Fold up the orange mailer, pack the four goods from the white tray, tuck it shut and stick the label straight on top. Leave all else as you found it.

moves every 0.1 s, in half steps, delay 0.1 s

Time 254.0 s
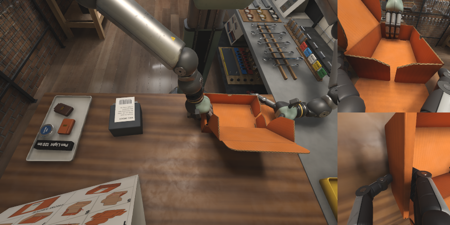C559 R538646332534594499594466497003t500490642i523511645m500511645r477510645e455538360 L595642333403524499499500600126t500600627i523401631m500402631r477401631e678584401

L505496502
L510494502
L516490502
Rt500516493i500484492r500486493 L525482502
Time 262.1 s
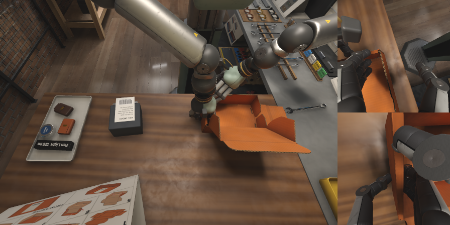C559 R538646332518598500598482497003t500488643i523509644m500509644r477509645e466535355 L551632360450585515536504593100t500560645i523442647m500442647r477442647e656551366

L503510501
L503512501
L503512503
hold
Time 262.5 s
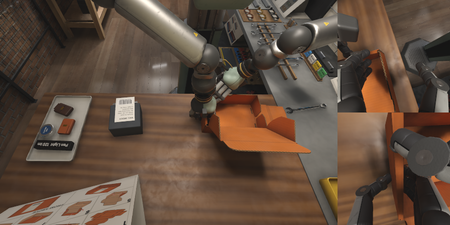C559 R538646332518598499598482497003t500488643i523509644m500509644r477509645e466535355 L550633360449585515536505593100t500560645i523441646m500442647r477442647e656552366

L504510500
Li500502501
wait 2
L507514501i500502502
Ri500483490 L507518501i500503502
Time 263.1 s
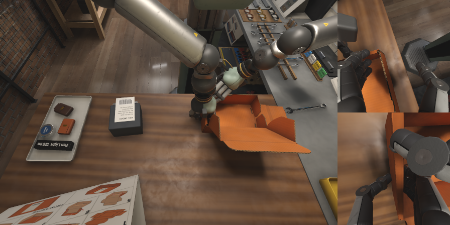C559 R538646332518598499598482497003t500488643i523509644m500509644r477509645e466535355 L550633360449585514536506593100t500560645i523441646m500442647r477442647e657553366

L509522500504498494500
L511522500
Li500505502
Li500506502
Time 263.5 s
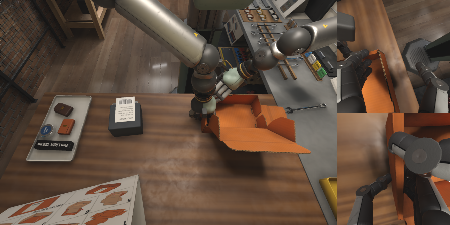C559 R539646332518598499598482497003t500488643i523509644m500509644r477509645e466535355 L550634360448584513537508593100t500560645i523439646m500442647r477442647e657553367

Li500507502
hold
Rt500514494i500484491m500486493r500489495 Li500508502
Rt500510496i500487493m500489495r500493497
Rt500506498i500491495m500492496r500496498 Li500509502
Rt500504499i500493497m500494497r500497499
Rt500503500i500495498m500496498r500497499 Li500510502
Rt500502500i500496499r500498500
Rt500502500i500497499m500497499 Li500510502
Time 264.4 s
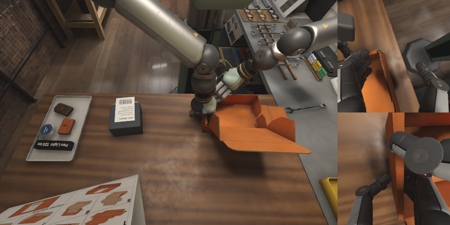C559 R539646332518598499598482497005t500487643i523510644m500510644r477510645e466535355 L550634360448584513537509592100t500560645i523440646m500442647r477442647e658554367

Rt500502500i500498500m500498500r500499500 Li500511502
Rt500501500m500499500
Rt500503499m500497499r500498499 Li500511502
Ri500497499m500497499
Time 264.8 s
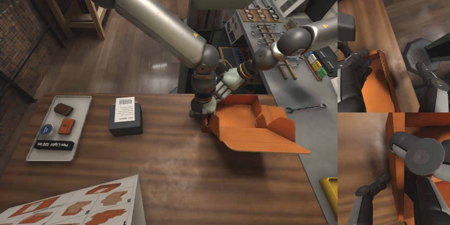C559 R539646332519598500598481497006t500486644i523511645m500510644r477510645e466535355 L550634360448584513537509592100t500560645i523440646m500442647r477442647e658554367

Li500512502
Rm500498500r500498500 L512520503
L514520502
Rt500502500 L517522503i500512502
L519524503i500513502
L519526503
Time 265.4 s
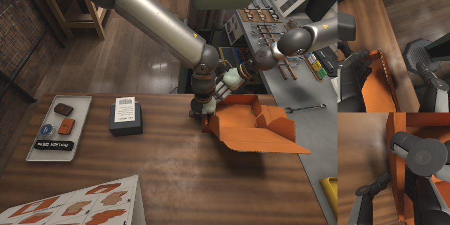C559 R539646332519598500598481497006t500487644i523511645m500511645r477510646e466535355 L550634360447584513537509592100t500560645i523440646m500442647r477442647e658554367

hold
Li500514503
Li500515503
hold
Li500516503
hold
Ri500498499r500498499 Li500517503
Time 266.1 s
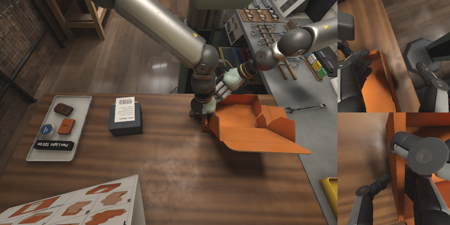C559 R539646332519598500598481497006t500486644i523511645m500511645r477510646e466535355 L551634360447584513538510592100t500560645i523440646m500442647r477442647e658554368

Rt500501500i500499500m500499500r500499500 L514518502
Rt500499500i500501500m500501500r500501500 L512512503i500517502
R496502502 L509504505i500517502
R496498502t500498500m500501500r500501500 L504496505
R495494502i500500499m500501500r500501500 L501490506e484484490
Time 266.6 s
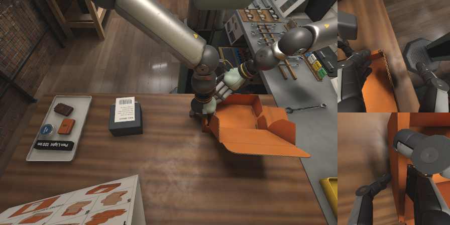C559 R539646332519598500598481497009t500486644i523513646m500512646r477512646e466536355 L551634360448584513537508593100t500560645i523444647m500442647r477442647e658553367

Rt500496500i500502500m500503500r500503500 L499486507i500510501e487482491
R497496503t500494500i500505500m500505500r500507500 L498486505i500504500
R499498503t500494500i500506500m500505500 L501490502i500498500
Rt500495500i500505500m500504500r500505500 Li500489499
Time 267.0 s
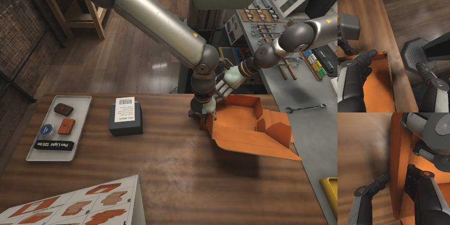C559 R538646332518598500598482497015t500482645i523517646m500515646r477514646e466535355 L551631360450585515536505593101t500560645i523456649m500442647r477442647e657551366

Rt500496500i500504500m500503500 Li500487498
Rt500499500m500502501
Ri500502500
Rt500505499i500498500m500498500r500499500
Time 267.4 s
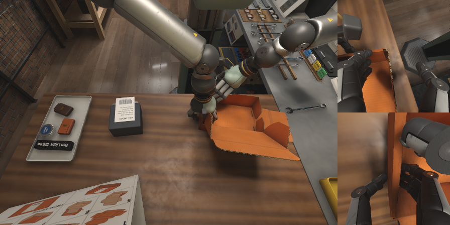C559 R538646332518598500598482497025t500477645i523523646m500520646r477519646e466535355 L551631360450586515536504593100t500560645i523444647m500442647r477442647e657550366

Rt500509497i500495499m500495499r500496499 Li500499500
R499500503t500513496i500492499m500493498r500494499
R497500503t500510497i500494499r500496499 L499500503
Rt500506499
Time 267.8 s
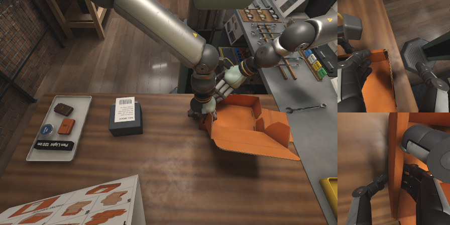C559 R538646332518598500598482497019t500482643i523521646m500518646r477516646e466535355 L551631360450586515536504593100t500560645i523442647m500442647r477442647e656550366

Rt500502500m500498500r500499500
Rt500500501i500498500m500499500r500500501
Rt500499501
Rt500506498i500494499m500495499r500497500
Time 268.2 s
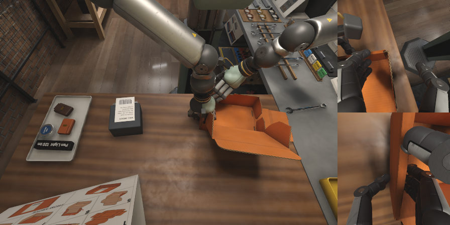C559 R538646332518598500598482497015t500484644i523520646m500517646r477515645e465535355 L551631360451586515536504593100t500560645i523442647m500442647r477442647e656550366

Rt500517493i500489497m500490497r500491497
Rt500527485i500484494m500485494r500486494
Rt500524487
Rt500521489i500485495m500486495r500488496
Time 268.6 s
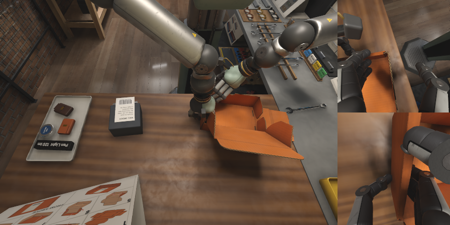C559 R538646332518598500598482497004t500490642i523515645m500512645r477510644e465535355 L551631360450586515536504593100t500560645i523442647m500442647r477442647e656550366

Rt500520489i500485495
R501500502
R501502502t500521489m500486495r500488495
R501502502
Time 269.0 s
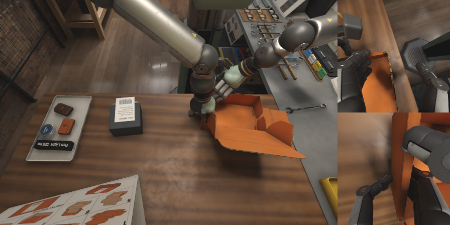C559 R538646332518598500598482497003t500490642i523514645m500511645r477509645e465535355 L551631360450586515536504593100t500560645i523442647m500442647r477442647e656550366

R501502502
hold
hold
L510500502500512500500
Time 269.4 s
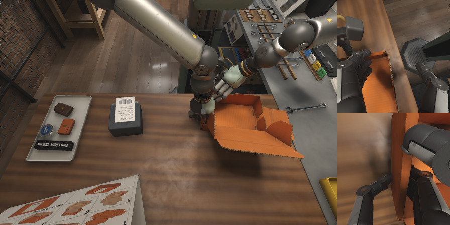C559 R538647332518598500598482497003t500490642i523513645m500511645r477509645e466535355 L551631360450586515536504593100t500560645i523442647m500442647r477442647e656550366

L518500501500520500500
L514504498500514500500
L506508499
L501512502
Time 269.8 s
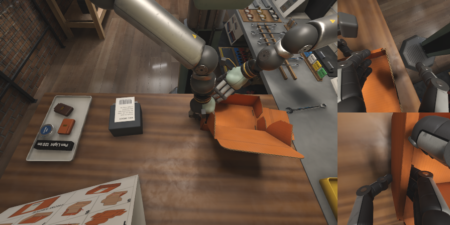C559 R538647332518598500598482497003t500490642i523513645m500511645r477509645e466535355 L554631360452585520545504589100t500560645i523442647m500442647r477442647e657549366

L502514504
L507518501
L512522501
L513526501
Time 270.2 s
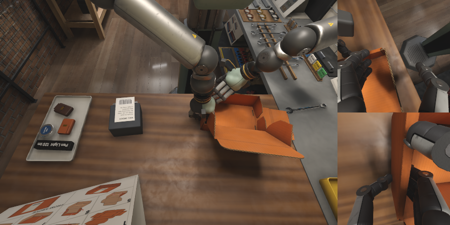C559 R538646332518598500598482497003t500490642i523513645m500511645r477509645e466535355 L553633360451585519545506589100t500560645i523440646m500442647r477442647e657551366

L514528498i500503501
L514528498i500505502
L514528498
Ri500485493r500488494 L514528498i500506503
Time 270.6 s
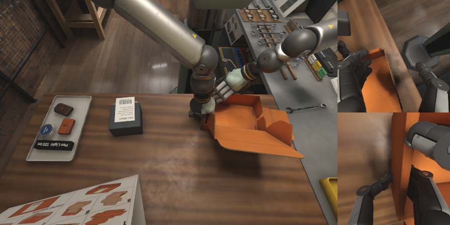C559 R538647332518598500598482497003t500490642i523513645m500511645r477509645e466536355 L554634360448584518547510588100t500560645i523439645m500442647r477442647e659552367

Li500507503
Li500508503
Li500509503
Rt500516492i500489495m500490496r500491496 Li500510503
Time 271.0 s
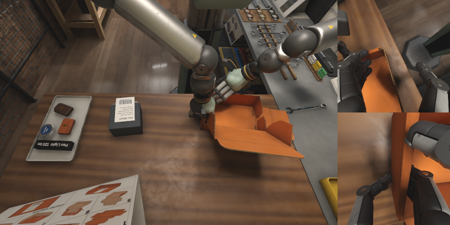C559 R538647332518598500598482497003t500490642i523513645m500511645r477509645e466536355 L554634360448583518547511587100t500560645i523438645m500442647r477442647e660552368

Rt500506498i500496499m500496499r500497499 L514526498i500510503
Rt500499500i500501500m500501500r500501500 Li500511503
hold
Rt500499500 Li500512503
Ri500500499m500500499r500500499 Li500513503
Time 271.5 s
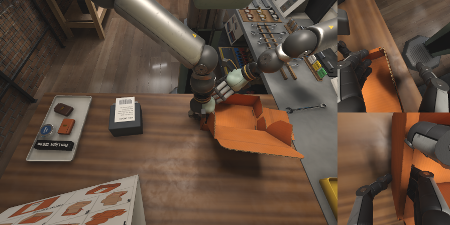C559 R538646332518598500598482497006t500489643i523515646m500513646r477511645e466536355 L554634360448583517547511587100t500560645i523439646m500442647r477442647e660552368

Rt500498500i500502500m500502500r500502500
Ri500502500 Li500514504
Rt500498500m500502500r500502500
Li500515503
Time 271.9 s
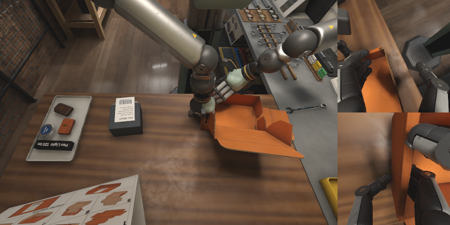C559 R538646333518598500598482497010t500487643i523517646m500515646r477513645e466536355 L554634360448583517547511587100t500560645i523439646m500442647r477442647e660552368

Ri500500499
Rm500499500r500499500
Li500515503
R500498500
R500496500i500499500 Li500516503
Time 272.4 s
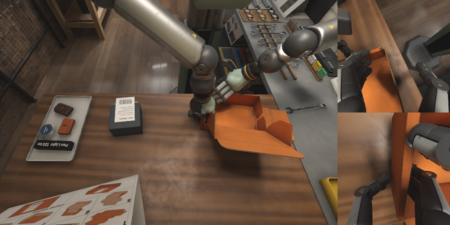C559 R538646333518598500598482497012t500486643i523518645m500516646r477514646e466536355 L554634360447583517547512588100t500560645i523440647m500442647r477442647e660552368

R500496500 Li500516502
R500496500m500499499r500499499
Ri500498500 Li500517502
Rm500498499
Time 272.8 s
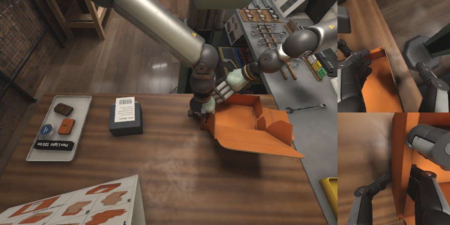C559 R537646333518598500598482497012t500486643i523518645m500516646r477513645e466535355 L554634359447583517547512588100t500560645i523441646m500442647r477442647e660552368

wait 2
Rr500499500 Li500517502
hold
R501498497
hold
Li500518502
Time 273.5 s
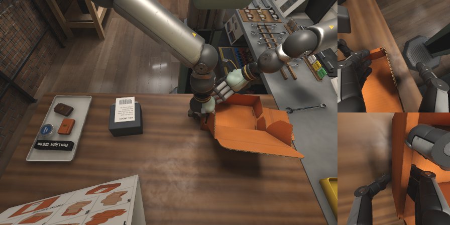C559 R537646333518598500598482497012t500486643i523517646m500515646r477513645e465535355 L554634359447583517547511588100t500560645i523441646m500442647r477442647e660552368

R502500499
hold
Rm500499500r500501500
Rt500494500i500505500m500506500r500507500
Rt500492501i500507500m500508500r500509501
Rt500492502i500508501m500509501
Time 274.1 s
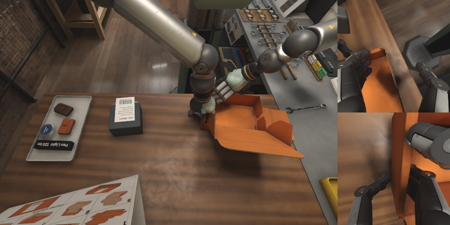C559 R538646332518598500598482497013t500485643i523518646m500516646r477514645e466535355 L554634359447583517547511588100t500560645i523441646m500442647r477442647e660552368

Rt500494502i500506501r500505501
Rt500496501m500501501 Li500519503
R501500502500502500500
R497498503499512494500i500499500
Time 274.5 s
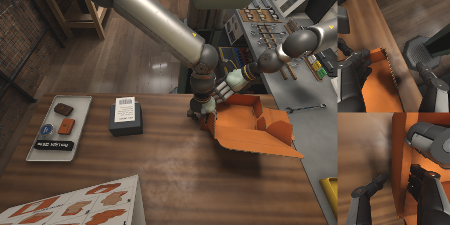C559 R538646332518598500598482497029t500477645i523527647m500524646r477522646e466535355 L554634359447583517547511588100t500560645i523441646m500442647r477442647e660552368

R494494505498520490500i500498500e461502515 Li500519502
R494480505496514482500i500497500m500498499e450498525
R498466501497506475500i500497500
R498458501497500469500r500499500 Li500519502
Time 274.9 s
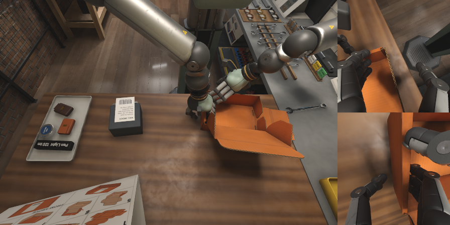C559 R537645333523597497596476488031t500476645i523526647m500524647r477524647e458535358 L554634359447583517547511588100t500560645i523441647m500442647r477442647e660552368

R498454501495500465500m500498500
R495456502495500460500i500499500
R490460502495500456500
R473470508496500458500m500500501
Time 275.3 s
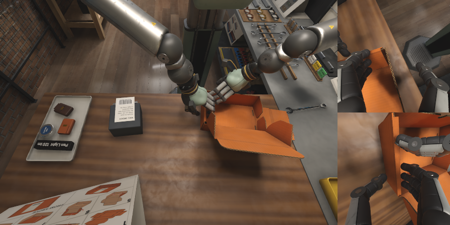C559 R536635333546589493588453488030t500476645i523524647m500523647r477524647e441537370 L554634359447583517546511588100t500560645i523442646m500442647r477442647e660552368

R457482513501504462500m500501500
R455486516515518465500
R458488519534532467500e456514564 Li500519502m500500499
R467488519546540471500e468510552 Le476498487
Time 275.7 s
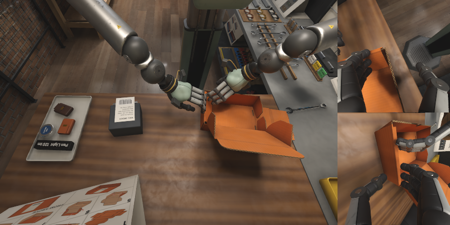C559 R528629336572569491567428481029t500476645i523523647m500523647r477523647e426543387 L554634359447583517546511588100t500560645i523442646m500442647r477442647e660552368

R475490518554544474500
R481496515558544478500
R490504511559542480500 Li500519502
R501510506559540480500
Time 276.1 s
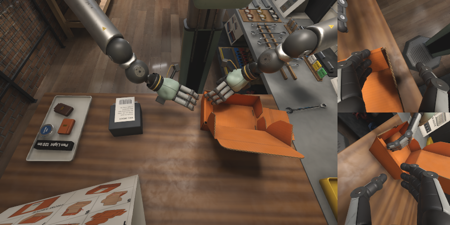C559 R522626339581557491539434436029t500476645i523523647m500523647r477523647e420545397 L554634359447583517546511588100t500560645i523442646m500442646r477442647e660551368

R508518503560540482500
R516522502558538483500 Lm500500501
R519524498552534483500
R517522499544526487500e510518484
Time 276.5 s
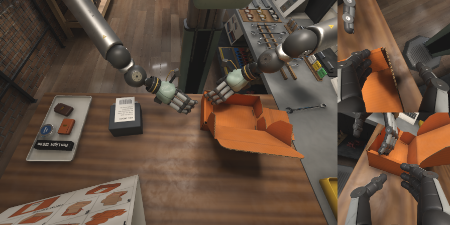C559 R523630340586550489508467406029t500476645i523523647m500523647r477523647e420550398 L554634359447583517546511588100t500560645i523442646m500442646r477442647e660551368

R515518500535520491500e508510488
R513512499527516492500e506512493 Lm500499500
R509510500519512494500e505512496
R506506499510508498500
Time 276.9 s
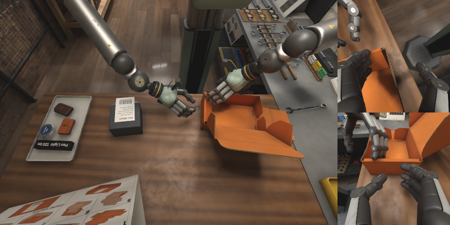C559 R526634340588546489490495401029t500476645i523523647m500523647r477523647e422553396 L554634359447583517546511588100t500560645i523442646m500442647r477442647e660551368

hold
R503498501500500500500
hold
Rt500499500m500501500r500501500
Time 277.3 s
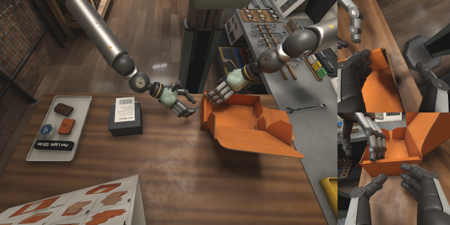C559 R526634340588545488486500401029t500476645i523523647m500523647r477523647e422554396 L554634359447583517546511588100t500560645i523442646m500442647r477442647e660551368

Rt500487503i500512503m500512503r500512503
Rt500460501i500539501m500539501r500539501
Rt500438491i500563491m500563491r500563491
Rt500438481i500559484m500559484r500559484
Rt500455479
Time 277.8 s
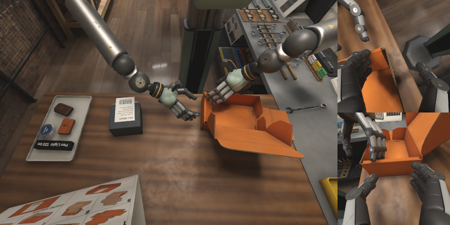C559 R526634340588545488486500401096t500445648i523558649m500558649r477558649e422554396 L554634359447583517546511588100t500560645i523442646m500442647r477442647e660551368

Rt500474483i500523485m500523485r500522485 Li500519503
Ri500512491m500512491r500512491
Rt500493494
Rt500496496 Lm500499500
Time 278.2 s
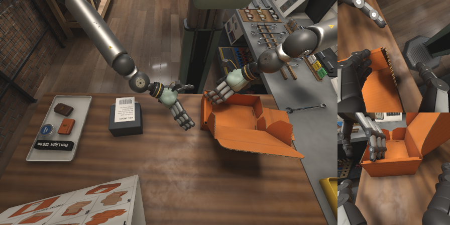C559 R526634340588545488486499401126t500403630i523598632m500598632r477597632e422554396 L554634359447583517546511588100t500560645i523442647m500442647r477442647e660551368

hold
hold
L517532503i500520502
L519536503
L521538502
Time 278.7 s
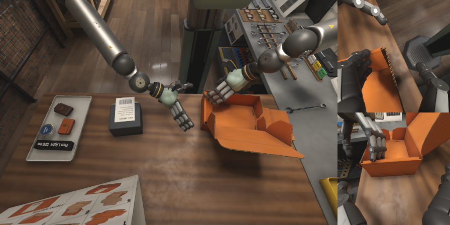C559 R526634340588545488486499401126t500398625i523602629m500601629r477602629e422554396 L554634359447583517546512588100t500560645i523442647m500442647r477442647e660551368

L521540504
L521540504
hold
Li500521502
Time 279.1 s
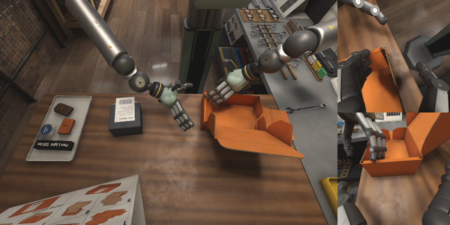C559 R526634340588545488486499401126t500398625i523602629m500601629r477602629e422554396 L554634359446583516547513587101t500560645i523441646m500441647r477442647e661552369

L521538502
hold
hold
R500496500495496502500t500503503i500496503m500496503r500496503 L519534503i500522502m500500499
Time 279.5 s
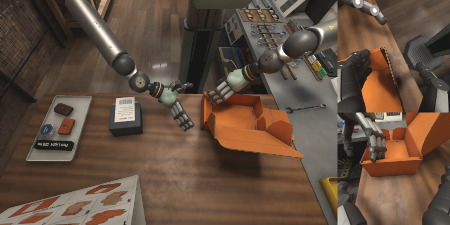C559 R526634340588545488486499401126t500398625i523602629m500601629r477602629e422554395 L554634359446583516547514587101t500560645i523441646m500441647r477442647e661552369

R497494499491494504500t500506506i500492505m500492505r500492505 L517532503
R496492500489492505500t500510509i500489507m500489507r500489507 L516528502
R496490502487490506500t500512510i500488508m500488508r500488508 L515526504i500522502
R496488502483490506500t500513510i500489508m500489508r500488508 L513522505
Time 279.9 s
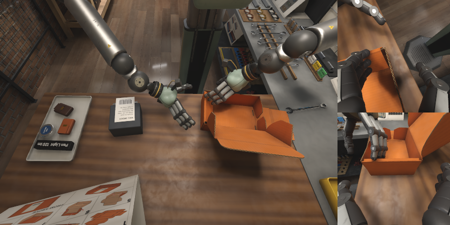C559 R525634340588546488490495401126t500401628i523597632m500596633r477597632e422553396 L554634359447583516547513587100t500560645i523441646m500442646r477442647e660552368

R494488501479488507500t500512509i500490506m500490506r500490506 L513520505m500500501
R492486501478486510500t500512508i500490506m500490506r500491506 L513518505
R492484501478486510500t500512507i500490506m500490506r500490506 L511518506
R493484503477486508500t500513505i500489505m500489505r500489505 Li500521502
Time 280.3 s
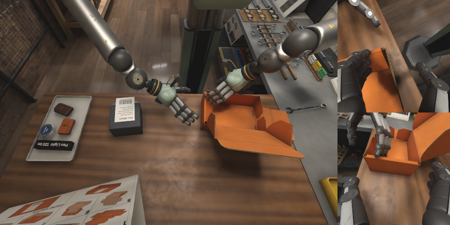C559 R524631340587549489499481402126t500414639i523584641m500583641r477584641e421550397 L554633359448584517546511588100t500560645i523442646m500442646r477442647e659551368

R494484501475484509500t500511503i500488503m500488503r500488503 Lm500499500
R494486501476482511500i500489501m500488501r500489501 L513520505
R496486500476482511500t500502500i500490500m500490500r500491500
R497488499476482511500t500501500i500491500m500491500r500491500 Li500520502
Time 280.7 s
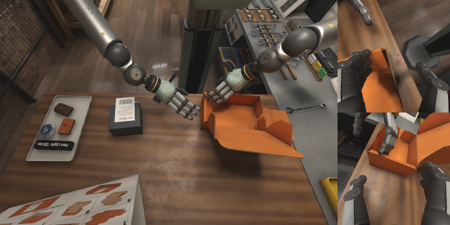C559 R522628340584553490512464408123t500428645i523570647m500569647r477570646e419548399 L553633359449584517546510588100t500560645i523443647m500443647r477442647e659551367

R499488498475482509500t500503500i500490500m500490500r500490500 Lm500498500
R499490498475482509500t500507500i500489500m500489500r500490500
R500490496476482511500t500510500i500489500m500489500r500489500e503484492
R502492495476482511500t500511500i500489500m500489500r500489500 Li500519502
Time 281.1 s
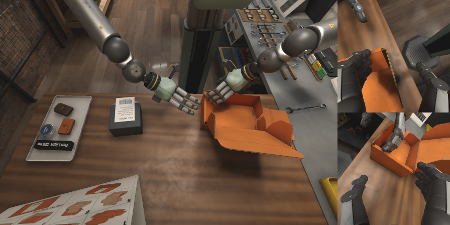C559 R520626340582557491527449418108t500431645i523558646m500557647r477558646e419546399 L554633359449584518546509588100t500560645i523443647m500443647r477442647e659551367

R506492495476480511500t500511499i500489500m500489500r500488500 Lm500498500
R508494494477480513500t500510499i500488500m500489500r500488500
R507494492479480512500t500510499i500488500m500488500r500488500
R509496491478480510500t500510500i500488500m500488500r500489500 Lm500497500
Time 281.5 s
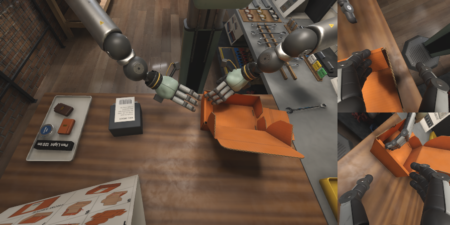C559 R521624339578563492544437436080t500444645i523542646m500542647r477543646e420543396 L554633359449584518546509588100t500560645i523443647m500443647r477442647e659551367

R510496493478480510500t500511500i500488500m500488500r500489500 Li500519502
R512496492477480513500t500512500i500488500m500488500r500488500
R514496492478480514500t500511500i500495500m500495500r500490500
R516498491480480514500t500511500i500495500m500495500r500495500
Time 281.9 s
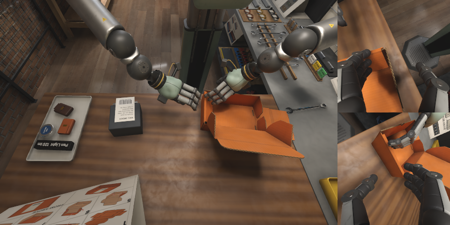C559 R522624337573567493558432455054t500456645i523528647m500528647r477530646e422541393 L554633359449584518546509588100t500560645i523442647m500442647r477442647e659551367

R516498491480480514500t500511500i500497500r500497500 Li500519502
R520496491483482516500t500512500 Lm500497499
R525496491485482520500t500502500i500499500e527476457 Li500518502
R528494489486484522500t500507498i500495499m500495499r500495499
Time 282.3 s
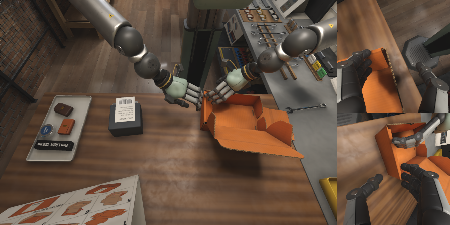C559 R525623335567574493570434474038t500468645i523524646m500523647r477524646e426539387 L554633359449584518546509588100t500560645i523442647m500442647r477442647e659551367

R529496491488486521500t500501500i500499500m500499500r500499500
R530496493494490520500t500505500m500501500
R531496497498496521500r500502501 Lm500499500
R531494497500500520500t500506498i500498499m500498499r500498499
